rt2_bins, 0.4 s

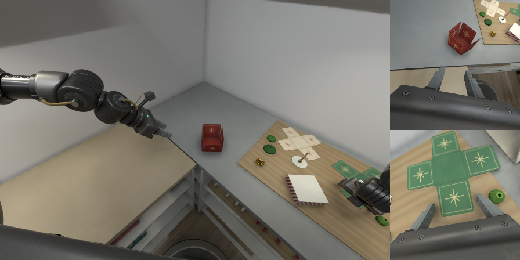R 428 -581 822, 33 -48 -81, -82 -57 0, 96. L 504 182 999, 38 -52 -77, -80 -60 0, 46. Base. Camera 128 12 1419, 68 10 -73, 14 -99 0

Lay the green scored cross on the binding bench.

0 128 128 128 128 128 128 102 128 128 128 128 128 128 148 128 128 128
